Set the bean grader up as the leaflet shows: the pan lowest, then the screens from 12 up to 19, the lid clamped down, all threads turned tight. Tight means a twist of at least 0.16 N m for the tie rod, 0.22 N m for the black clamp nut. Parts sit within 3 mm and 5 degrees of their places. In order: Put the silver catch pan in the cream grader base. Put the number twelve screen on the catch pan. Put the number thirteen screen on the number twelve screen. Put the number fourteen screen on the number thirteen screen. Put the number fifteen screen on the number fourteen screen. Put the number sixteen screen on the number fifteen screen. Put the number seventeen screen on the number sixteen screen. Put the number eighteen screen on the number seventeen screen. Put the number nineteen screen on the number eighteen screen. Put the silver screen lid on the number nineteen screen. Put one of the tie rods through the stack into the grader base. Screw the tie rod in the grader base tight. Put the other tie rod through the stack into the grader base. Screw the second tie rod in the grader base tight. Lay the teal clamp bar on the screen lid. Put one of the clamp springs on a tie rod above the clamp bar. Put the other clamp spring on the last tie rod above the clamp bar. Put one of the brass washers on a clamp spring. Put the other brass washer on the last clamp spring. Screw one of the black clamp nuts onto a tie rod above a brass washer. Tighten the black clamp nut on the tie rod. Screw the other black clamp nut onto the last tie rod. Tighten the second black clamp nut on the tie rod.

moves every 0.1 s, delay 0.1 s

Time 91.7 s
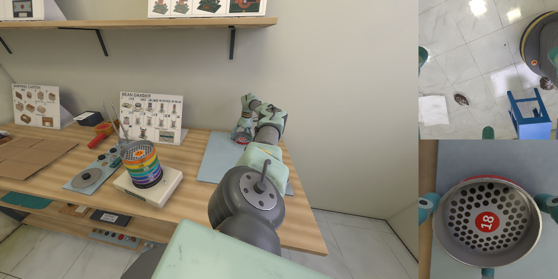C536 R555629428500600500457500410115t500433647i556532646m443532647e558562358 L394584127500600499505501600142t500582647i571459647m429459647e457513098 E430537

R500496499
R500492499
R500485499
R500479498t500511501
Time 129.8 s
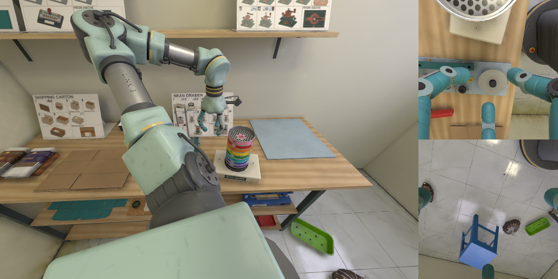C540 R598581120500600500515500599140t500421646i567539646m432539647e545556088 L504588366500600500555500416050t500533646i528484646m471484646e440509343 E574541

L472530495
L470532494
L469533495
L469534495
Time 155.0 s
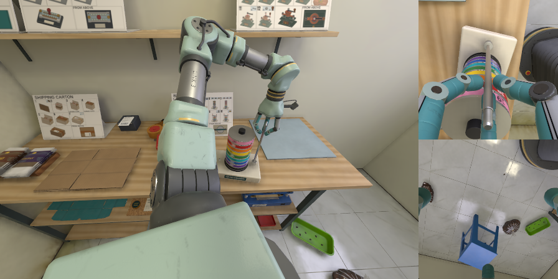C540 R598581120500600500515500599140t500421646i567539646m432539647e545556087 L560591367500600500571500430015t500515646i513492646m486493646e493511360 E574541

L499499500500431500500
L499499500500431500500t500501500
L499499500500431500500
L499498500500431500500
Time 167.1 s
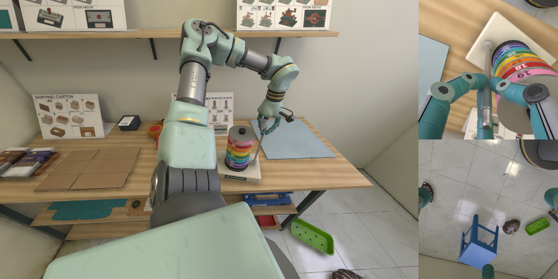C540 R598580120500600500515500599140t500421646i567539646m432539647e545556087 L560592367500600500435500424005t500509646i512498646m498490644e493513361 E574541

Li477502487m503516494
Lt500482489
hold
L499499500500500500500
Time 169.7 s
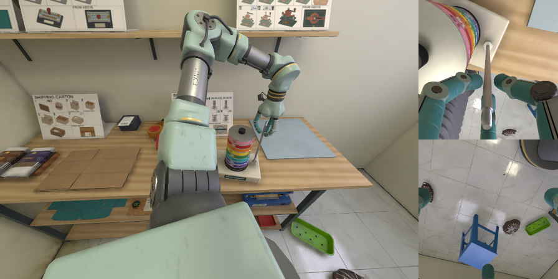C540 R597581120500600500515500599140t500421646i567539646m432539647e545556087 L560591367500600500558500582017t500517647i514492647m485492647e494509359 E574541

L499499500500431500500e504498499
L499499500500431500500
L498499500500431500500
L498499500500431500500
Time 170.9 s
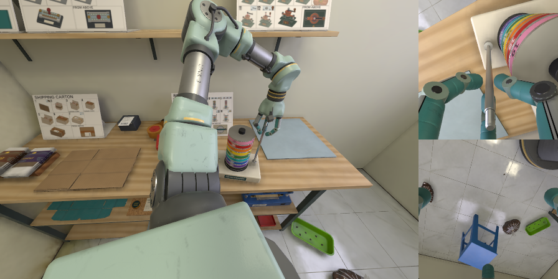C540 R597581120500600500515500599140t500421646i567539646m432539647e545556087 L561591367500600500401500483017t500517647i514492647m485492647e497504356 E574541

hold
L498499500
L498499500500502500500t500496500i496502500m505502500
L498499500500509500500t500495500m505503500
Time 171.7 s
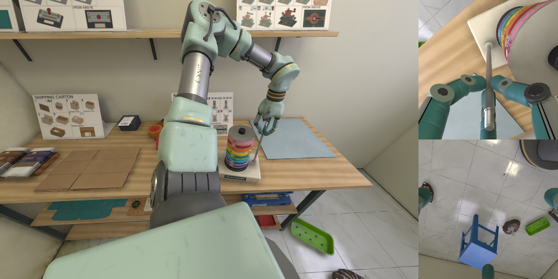C540 R597581120500600500515500599140t500421646i567539646m432539647e545556087 L560591367500600500401500514007t500512647i509494647m489494648e496505357 E574541

L499499500500568500500t500491496i492506495m511505494e499508505
L499499500500569500500t500484491i484511487m519510488
L499499500500569500500t500478487i478515481m525514482
L499499500501569500500
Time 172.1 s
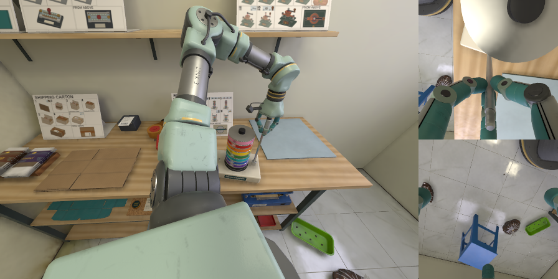C540 R598581120500600500515500599140t500421646i567539646m432539647e545556087 L560592367500600499445500583004t500511647i506494646m491495646e495507358 E574541

L500498500501569499500i480516483
L500498500500569499500m523513483
L500498500500569500500
L500498500500569500500
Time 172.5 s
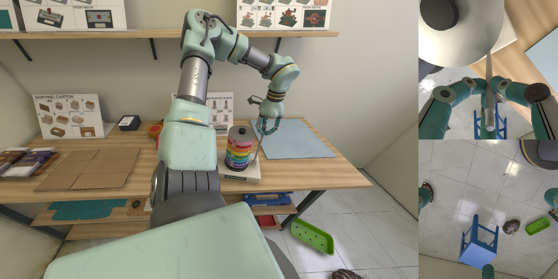C540 R598580120500600500515500599140t500421646i567539646m432539647e545556087 L560592367500600500528500596003t500511647i506494646m492495646e494509359 E574541

L500498500500569500500i481517482e500505503
L500498499500569500500
L500498499500569500500
L500498499500569499500
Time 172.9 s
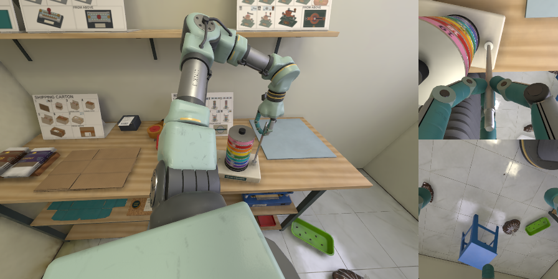C540 R598581120500600500515500599140t500421646i567539646m432539647e545556087 L560592367500600500595500531003t500511647i506494646m492495646e494510360 E574541

L500498499500569499500i481518483m522514484
L500498499500569500500
L500498498500569500500
L500498498500569500500e501504502
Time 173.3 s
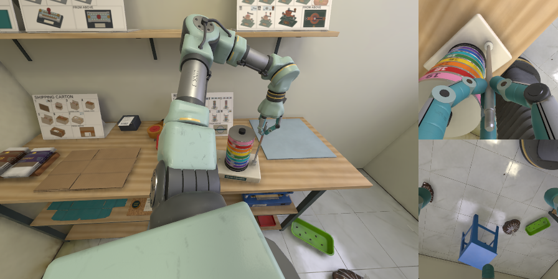C540 R598581120500600500515500599140t500421646i567539646m432539647e545556087 L560592367500600500585500448003t500511646i506494646m492495646e494511360 E574541

L500498498500569500500i481519483
L500498498500569500500
L500498498500569500500
L500498498500569500500
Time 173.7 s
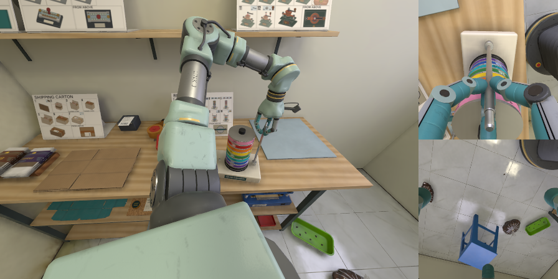C540 R598580120500600500515500599140t500421646i567539646m432539647e545556087 L560592367500600500515500401003t500511647i506494646m492495646e493512360 E574541

L499498498500569500500i482520483
L499498498500569500500
L499498498500565500500e501504502
L499498498500545500500
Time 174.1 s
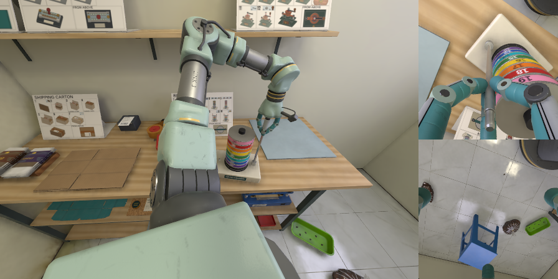C540 R597581120500600500515500599140t500421646i567539646m432539647e545556087 L560592367500600500435500424003t500511647i506494646m491495646e493512361 E574541

L499498498500522500500
hold
hold
hold
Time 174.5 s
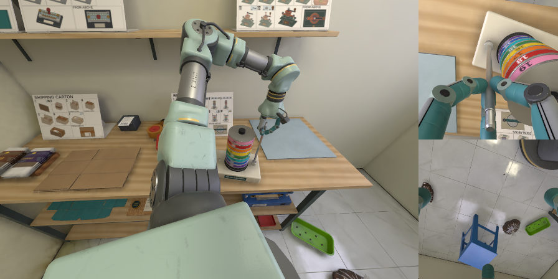C540 R597581120500600500515500599140t500421646i567539646m432539647e545556087 L561592367500600500422500438003t500511647i506494646m491495646e493513361 E574541

L498498499500492500500t500489494i490509492m512507493
L498498499500481500500t500499500i499500500m501500500
L498498499500462500500t500502500i501499500m499499500
L499498499500446500500t500503500i502499500m497499500
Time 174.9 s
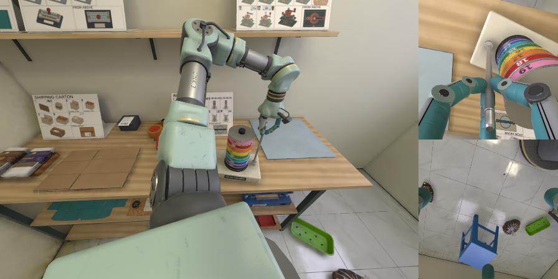C540 R597581120500600500515500599140t500421646i567539646m432539647e545556087 L560592367500600500437500423007t500512647i508493647m490493647e493512361 E574541

L499499500500435500500t500504499i503499499m497500499
L499499500500432500500t500504500i505498499m496499499
L498499500500431499500t500502500i505499500m496499499
L498499500500431499500t500501500m498499500e500502501
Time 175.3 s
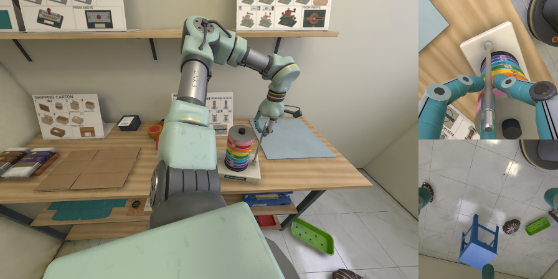C540 R597581120500600500515500599140t500421646i567539646m432539647e545556087 L560592367500600500514500401015t500516647i512492646m487492646e493511360 E574541

L499499500500431499500
L499499500500431500500
L499499500500431500500
L499499500500431500500
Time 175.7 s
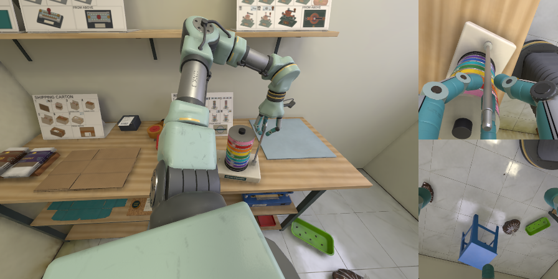C540 R597581120500600500515500599140t500421646i567539646m432539647e545556087 L560592367500600500585500447017t500516646i514492646m486492646e494511360 E574541

L499499500500432499500
L499499500500432499500e501500500
L498499499500431500500
L498499499500431500500
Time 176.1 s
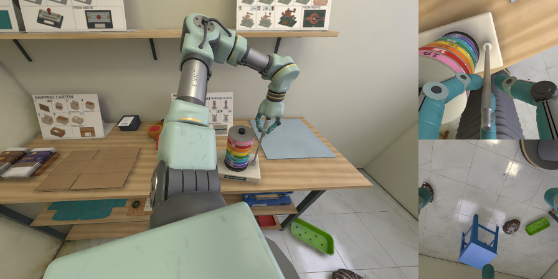C540 R597581120500600500515500599140t500421646i567539646m432539647e545556087 L561592367500600500595500530017t500517646i514492646m486492646e493511360 E574541

L498499500500431500500
L499499500500431500500
L499498500500431500500
L499498500500431500500e503499499
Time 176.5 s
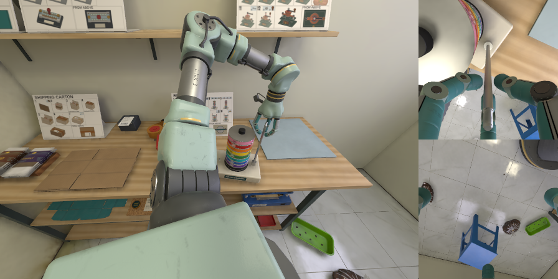C540 R597581120500600500515500599140t500421646i567539646m432539647e545556087 L560592367500600500549500587017t500517646i514492646m486492646e494509359 E574541

L499499500500431500500
L499499500500431499500
L499499500500432500500
L498499500500432500500
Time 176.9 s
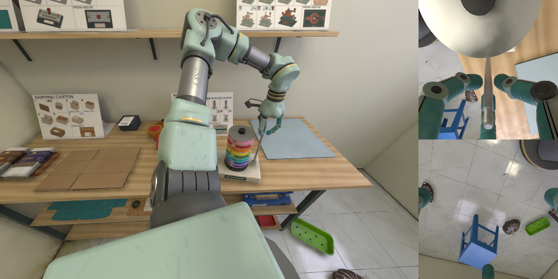C540 R597580120500600500515500599140t500421646i567539646m432539647e545556087 L561592367500600500465500594017t500517646i514492646m486492646e494508359 E574541

L499499500500431500500
L499499500500431499500
L499499500500431499500e503496498
L499499500500435500500
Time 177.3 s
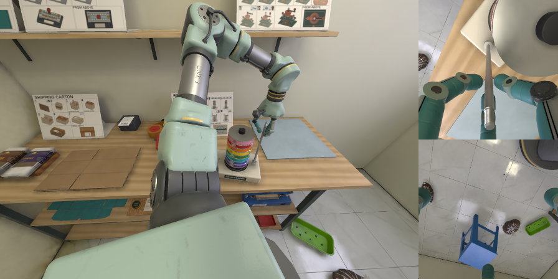C540 R597581120500600500515500599140t500421646i567539646m432539647e545556087 L560592367500600500406500534017t500517646i514492646m486492646e496506357 E574541

L498498500500455500500
L498499500500478500500
hold
hold
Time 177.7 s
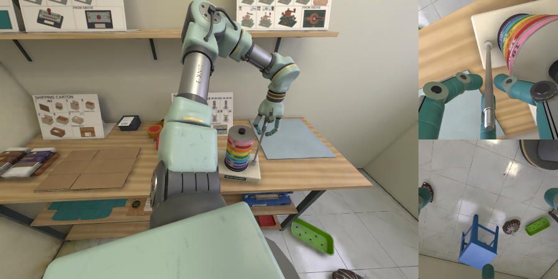C540 R597581120500600500515500599140t500421646i567539646m432539647e545556087 L560592367500600500401500484017t500517646i514492646m486492646e496505357 E574541

hold
L499498500500509500500t500495500i496502500m504502500
L499498500500520500500
L499499500500539500500t500495500i496503500m504502500
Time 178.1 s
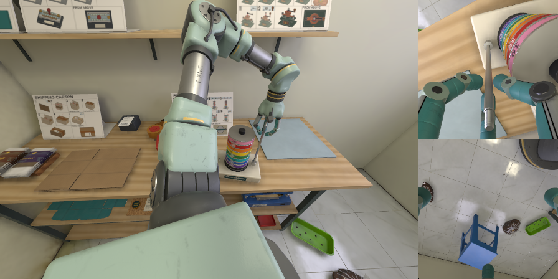C540 R597581120500600500515500599140t500421646i567539646m432539647e545556087 L560592367500600500400500490013t500514647i513492646m487493647e496505357 E574541

L499499500500554500500i496503500m504502500
L499499500500565500500t500501500i496503500m504502500
L499499500500568500500t500501500i498501500m501500500e498508505
L499500500500569500500t500491496i492505495m509505495
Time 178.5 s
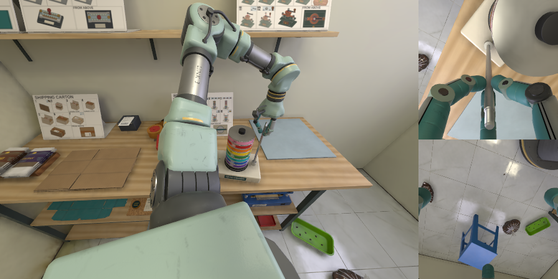C540 R597581120500600500515500599140t500421646i567539646m432539647e545556087 L560592367500600500416500554008t500513647i509494647m490494647e496506357 E574541

L498500500500569500500t500483492i484511488m516509489
L499499500500569500500t500479488i478515482m522513483
L499499500500569500500i480516483
L499499500500569500500
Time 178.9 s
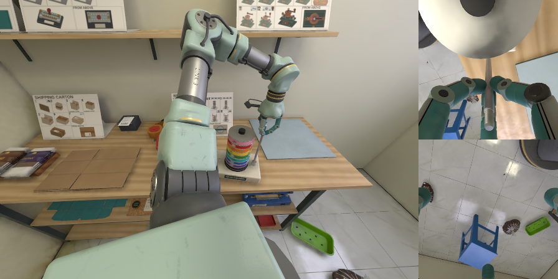C540 R598581120500600500515500599140t500421646i567539646m432539647e545556087 L560592367500600500498500600004t500511646i506493646m492496645e494509359 E574541

L499498500500569500500i482518484m521511485
L499498500500569500500
L500498500500568500500e500506503
L500498500500569500500i483519484
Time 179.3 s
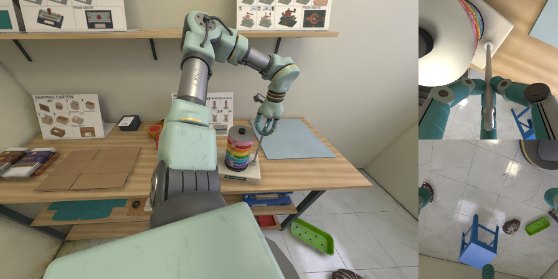C540 R598581120500600500515500599140t500421646i567539646m432539647e545556087 L560592367500600500575500567004t500511646i506493646m492496646e494510360 E574541

L500498500500569499500
L500498500500569499500
L500498500500569499500i483520484
L500498500500569500500
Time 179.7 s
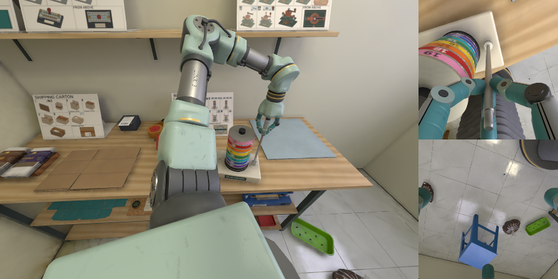C540 R598581120500600500515500599140t500421646i567539646m432539647e545556087 L560592367500600500600500497004t500510646i506493646m492496646e494511360 E574541

L500498500500569500500i484521483
L500498499500569500500
L500498499500569500500m522510485
L500498499500569499500
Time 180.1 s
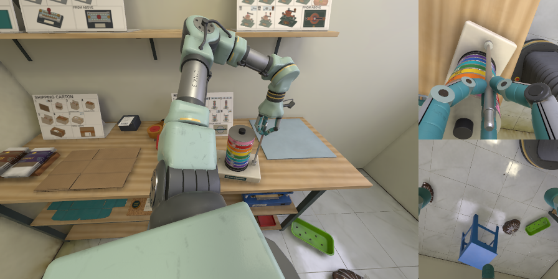C540 R598581120500600500515500599140t500421646i567539646m432539647e545556087 L560592367500600500563500422003t500511646i507493646m492496646e494511360 E574541

L500498499500569499500e500504502
L500498499500569500500i484522484
L500498499500569500500
L500498498500569500500
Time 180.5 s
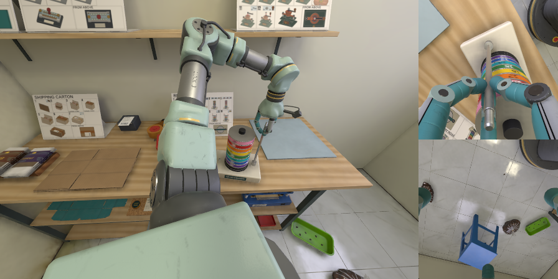C540 R598580120500600500515500599140t500421646i567539646m432539647e545556087 L560592367500600500482500402003t500511646i507494646m492496646e493512361 E574541

L499498498500565500500
L499498498500545500500
L499498498500522500500
hold
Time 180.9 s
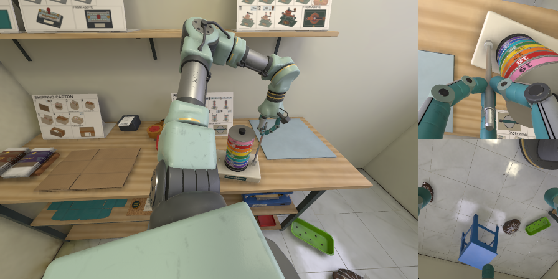C540 R598581120500600500515500599140t500421646i567539646m432539647e545556087 L560592367500600500422500438004t500511646i507494646m492496646e493512361 E574541

hold
Li484522483m521509486
L499498499500498500500t500485492i485514488m516507490
L499498499500492500500t500495498i496506497m506502497
L499498499500482500500t500501500i501500500m499500500e501502501
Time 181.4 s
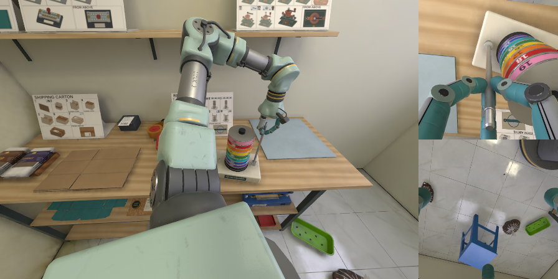C540 R597581120500600500515500599140t500421646i567539646m432539647e545556087 L560592367500600500422500438004t500511646i507494646m492496646e493512361 E574541

L499499499500465500500t500502500i502499500m498499500
L499499499500450500500t500503500i503499500m498499500
L499499499500441500500t500503499i503499499m498499499
L498499499500439500500i503499500
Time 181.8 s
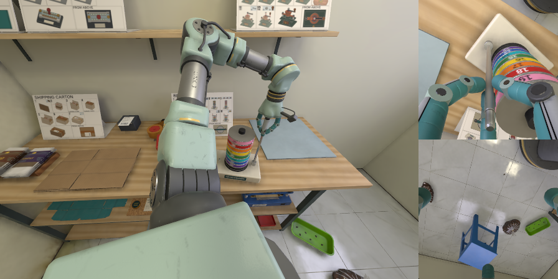C540 R597581120500600500515500599140t500421646i567539646m432539647e545556087 L561592367500600500467500406011t500515647i510493646m489494646e493512361 E574541

L498499500500438499500m498500499
L498499500500438499500e500501501
L499498500500438500500m499500500
L499499500500438500500i502500501m499499501
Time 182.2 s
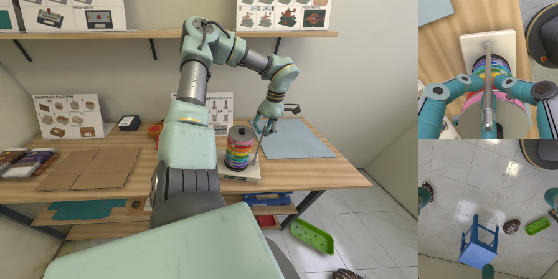C540 R597581120500600500515500599140t500421646i567539646m432539647e545556087 L560592367500600500533500406014t500516646i512492646m487494645e493512361 E574541

L499499500500438500500
L499499500500438500500t500500501m499499501e502501500
L499498500500438500500i501500500
L499499500500438500500i501500500
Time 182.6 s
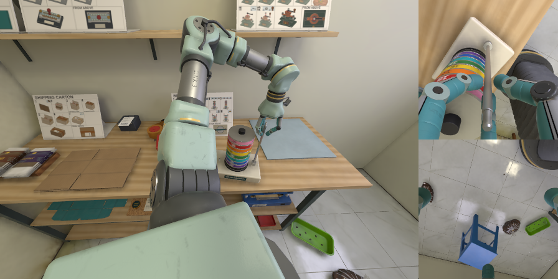C540 R597581120500600500515500599140t500421646i567539646m432539647e545556087 L560592367500600500594500465016t500516647i513492647m486493646e493512361 E574541

L498499500500438500500m500499500
L499499499500442500500
L499499499500460500500
L499499500500480500500
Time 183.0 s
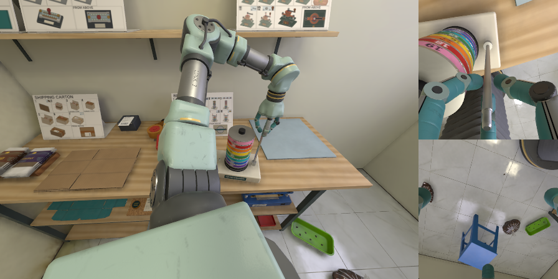C540 R597581120500600500515500599140t500421646i567539646m432539647e545556087 L561592367500600500594500534016t500516647i514492647m486492646e494510360 E574541

L498499500
hold
hold
L499499500500509500500t500495500i496502500m503502500
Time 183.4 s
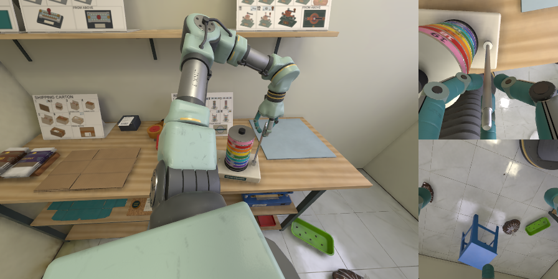C540 R597581120500600500515500599140t500421646i567539646m432539647e545556087 L560592367500600500592500539016t500516647i514492647m486492646e494510360 E574541

L499499500500520500500t500494500i496503500m504502500
L499499500500537500500t500494500i495503500m504502500
L499499500500550500500t500494500i495503500m504502500
L499499500500558500500t500499499i500500499m504503500
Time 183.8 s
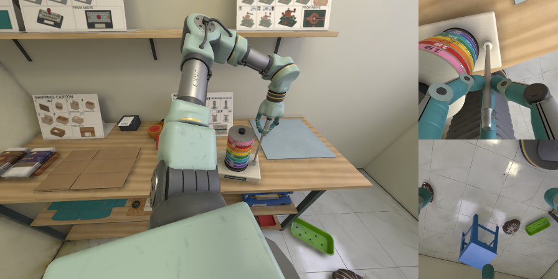C540 R597581120500600500515500599140t500421646i567539646m432539647e545556087 L561592367500600500600500500007t500510647i510493648m489494647e494511360 E574541

L498499500500561500500t500495497i494504496m505503497e499504502
L498499500500562499500t500488493i485510490m514507491
L499499500500562499500t500482489i478514484m522510484
L499499500500562500500t500481488i477515482m524510483
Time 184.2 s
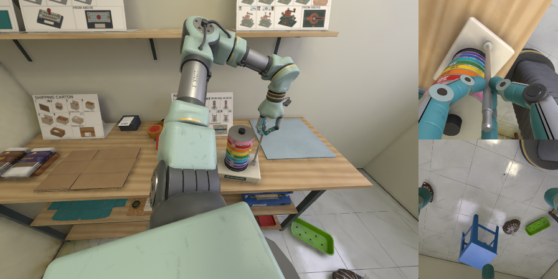C540 R597581120500600500515500599140t500421646i567539646m432539647e545556087 L560592367500600500578500438005t500509646i509493646m489497646e493512361 E574541

L499498500500562500500i478516483m525508483
L498498500500562500500i480516484
L498498500500562500500t500482490i480517484
L498498501500562500500m526506484
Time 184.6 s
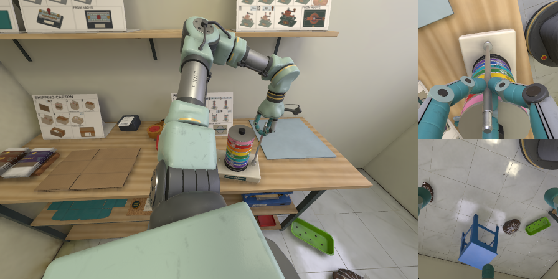C540 R597581120500600500515500599140t500421646i567539646m432539647e545556087 L560592367500600500512500401004t500508646i507493646m489498646e493512361 E574541

L499498501500562500500e501503502
L499498501500562500500
L499498501500558499500
L500498501500540499500i480518484m526505483
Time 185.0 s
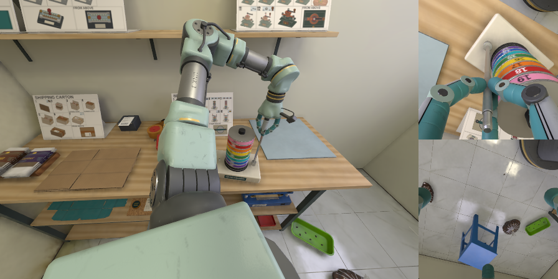C540 R597581120500600500515500599140t500421646i567539646m432539647e545556087 L560593367499600500439500421004t500508646i508493646m489497646e493513361 E574541

L500498501500520499500
hold
hold
Li480518483m527505483
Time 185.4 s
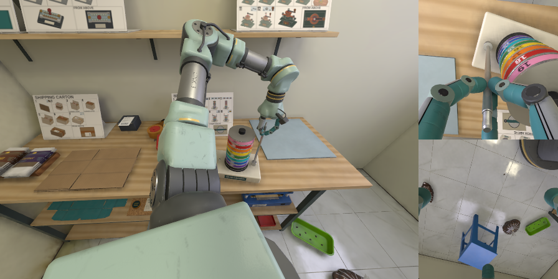C540 R598581120500600500515500599140t500421646i567539646m432539647e545556087 L560593367500600500420500440003t500509646i508494646m490497646e493513361 E574541

Lt500486492i484513488m519507488
L500497501t500495498i495505497m508501497
L500495501t500501500i501500500m499500500
L500487500t500502500i502499500m499498500
L499477500t500502499i503498499m498498499
L497464500500498500500t500503499i503498500m497498500
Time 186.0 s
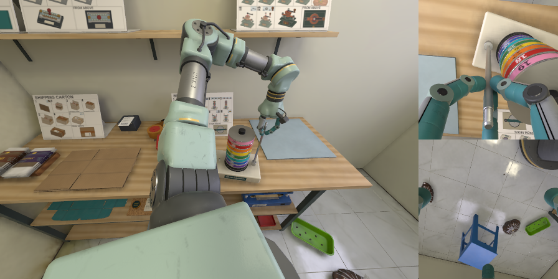C540 R598581120500600500515500599140t500421646i567539646m432539647e545556087 L560591367500600500420500439008t500512648i510493647m488497646e493512361 E574541

L493457501500496500500t500512499i510494500m490493500
L483458504500492500500t500519499i515492501m486490501
L472464507500489500500t500515500m489491501
L463473510500487501500t500507500i508496500
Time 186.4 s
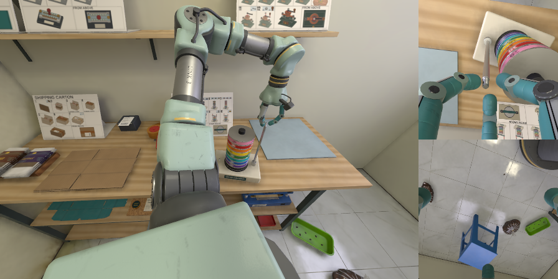C540 R597581120500600500515500599140t500421646i567539646m432539647e545556087 L558578368501600500423500436028t500523646i518489646m480491646e489506358 E574541

L459481512500486501500
L457488513500485501500
L457492514500485500500i501500500e465507497
L457496514500484500500
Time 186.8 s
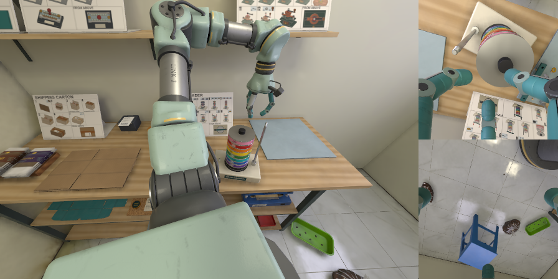C540 R598581120500600500515500599140t500421646i567539646m432539647e545556087 L543569372501600500437500422044t500530646i525485646m474485647e472506355 E574541

L457499514500484501500
L457501514500483501500
L458503515500483501500
L458505515500482501500
